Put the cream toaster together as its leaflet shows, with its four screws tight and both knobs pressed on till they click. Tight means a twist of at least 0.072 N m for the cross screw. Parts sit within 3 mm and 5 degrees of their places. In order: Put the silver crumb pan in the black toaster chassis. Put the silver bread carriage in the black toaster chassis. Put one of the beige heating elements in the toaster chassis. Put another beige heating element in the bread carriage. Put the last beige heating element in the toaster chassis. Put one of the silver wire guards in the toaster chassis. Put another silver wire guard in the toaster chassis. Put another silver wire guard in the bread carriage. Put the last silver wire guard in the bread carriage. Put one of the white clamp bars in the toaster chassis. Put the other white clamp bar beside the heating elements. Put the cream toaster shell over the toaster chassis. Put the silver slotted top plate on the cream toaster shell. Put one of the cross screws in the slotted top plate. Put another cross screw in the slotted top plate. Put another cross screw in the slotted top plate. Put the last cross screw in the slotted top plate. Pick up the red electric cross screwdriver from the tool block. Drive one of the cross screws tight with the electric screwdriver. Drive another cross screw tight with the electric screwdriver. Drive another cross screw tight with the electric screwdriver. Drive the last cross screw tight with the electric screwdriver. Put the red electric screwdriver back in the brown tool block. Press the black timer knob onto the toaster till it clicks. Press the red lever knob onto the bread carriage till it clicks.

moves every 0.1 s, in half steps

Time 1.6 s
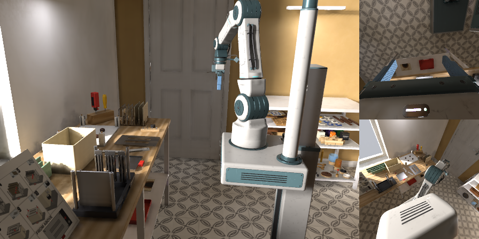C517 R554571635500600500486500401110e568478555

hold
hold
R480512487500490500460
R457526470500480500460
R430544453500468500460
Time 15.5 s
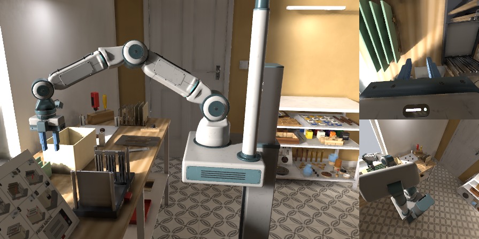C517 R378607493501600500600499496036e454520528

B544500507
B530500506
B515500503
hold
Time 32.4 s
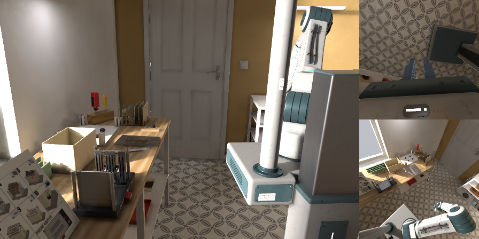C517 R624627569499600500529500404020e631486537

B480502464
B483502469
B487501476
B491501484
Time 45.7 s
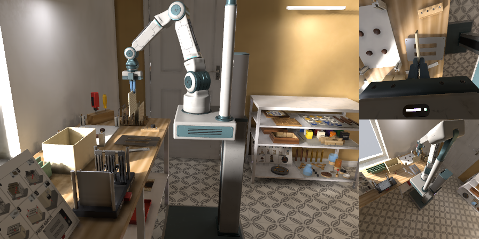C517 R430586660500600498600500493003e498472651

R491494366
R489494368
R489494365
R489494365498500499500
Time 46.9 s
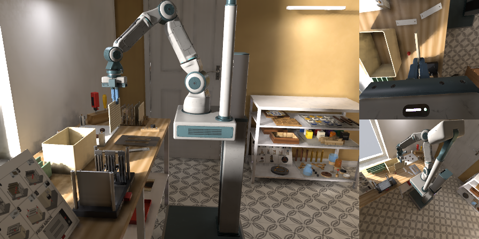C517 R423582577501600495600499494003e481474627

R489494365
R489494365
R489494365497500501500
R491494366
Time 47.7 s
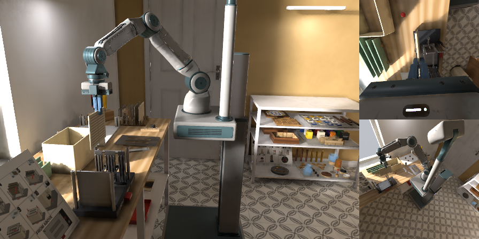C517 R419580522502600494600498494003e462490599

R489494368
R491498373
R493512403
R496524438
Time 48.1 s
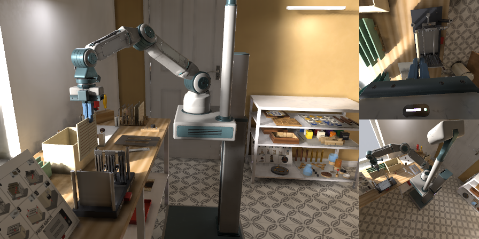C517 R417581500502600494600498494003e458504580

R497518475
hold
hold
hold
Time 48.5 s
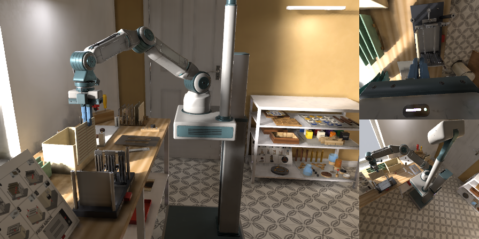C517 R417583497501600494600498494003e458507577

R500500500
hold
R500502500
R501508503
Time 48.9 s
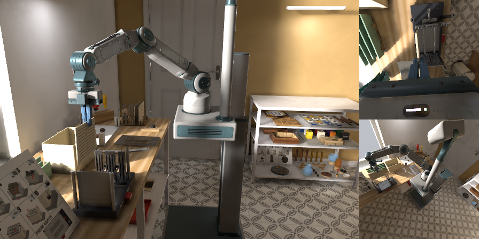C517 R417584497501600494600498494003e458507577

R500514504
R500516504
R500514504497500501500
R501512506
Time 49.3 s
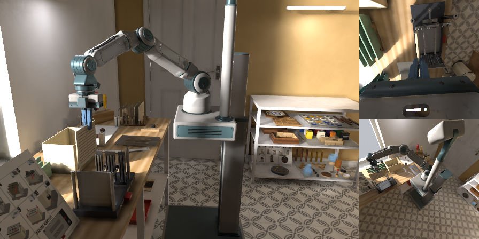C517 R417587498501600493600499494003e457507577

R501510506500500500500
R500508500504500500500
R499510494507500500500
R499510490510500499500
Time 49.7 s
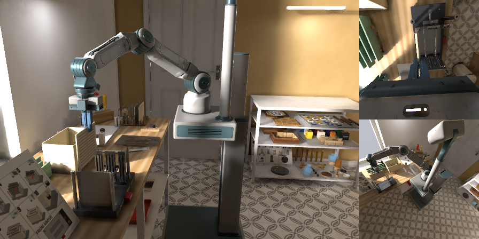C517 R417589498501600496600499494003e457508576

R501512491
R500512493504500500500
R499510497
R499508497
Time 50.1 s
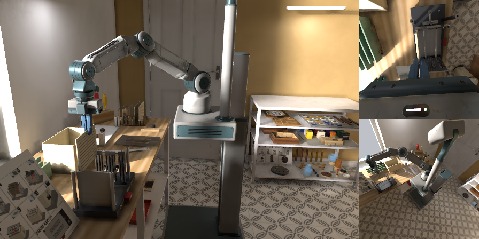C517 R417592497502600500600498494003e457512572

R498506499500500500500
hold
hold
hold
hold
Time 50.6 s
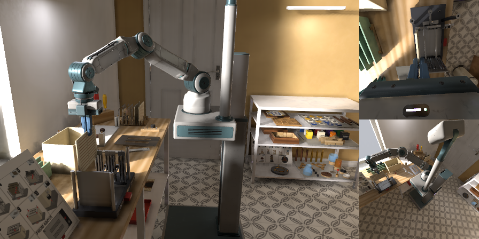C517 R417593496502600500600498494003e457513572

R500524500
R500552500
R500580500e481532497
R498592499
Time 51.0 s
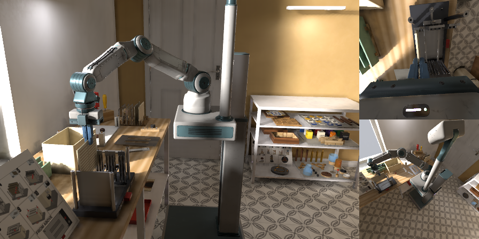C517 R417604496502600500600498494003e455516571

R498592499
R498582499
R498562499
R498542499
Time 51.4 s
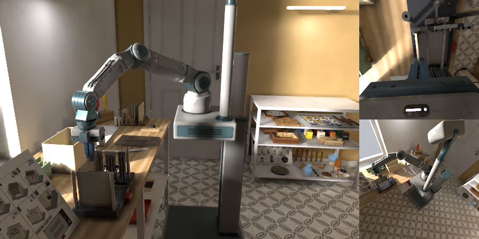C517 R417619497502600500600498494003e452524569

R498520499
hold
R498500499
hold
R498500499502500501514
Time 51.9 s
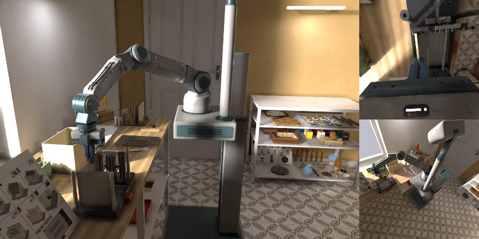C517 R417621497502600500600498494003e452525569

R498500499502500501511
hold
hold
hold
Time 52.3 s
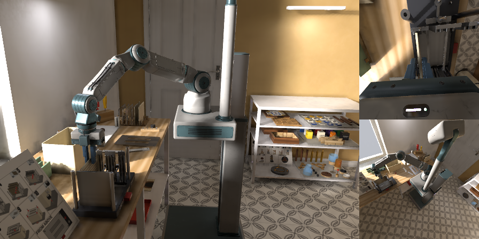C517 R417621496501600501600499494014e452526568

hold
R502474501
R501448510498500499506
R503438547
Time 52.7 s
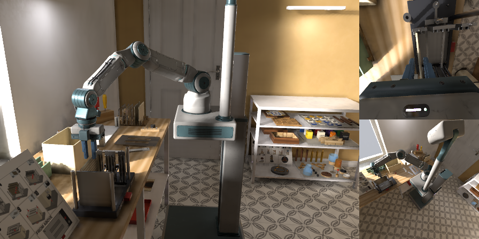C517 R417615498502600500600498495020e452522569

R506450591
R506470620
R509486631
R509500634
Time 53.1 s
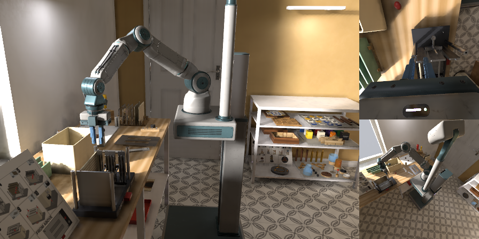C517 R419609522501600500600499494020e453506586

R509502634e507444590
R509502634e511450587
R509502634e516454583
R509502634e522458578
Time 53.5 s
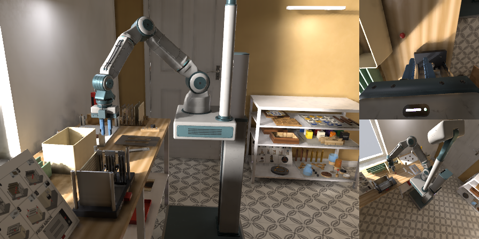C517 R421610549501600499600499494020e456495604

R509504634e524462577
R508504633e525466575
R508504633e527470574
R509502634e528472572
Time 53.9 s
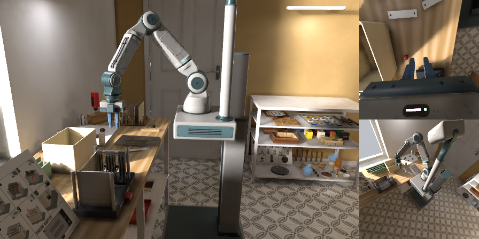C517 R422610572501600499600499494020e461487619

R509502634e530476571
R511504632e531480570
R509504631e533486568
R511504632500502500500e533488568
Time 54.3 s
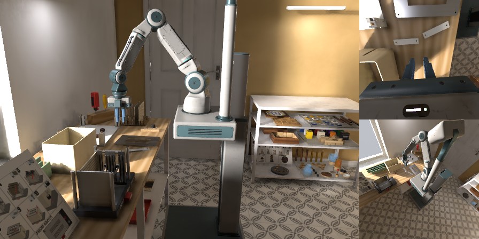C517 R424611603501600499600499494020e467483634

R509502634e533490568
R509504634e531494567
R508504633e532500565
R509504631e534502566
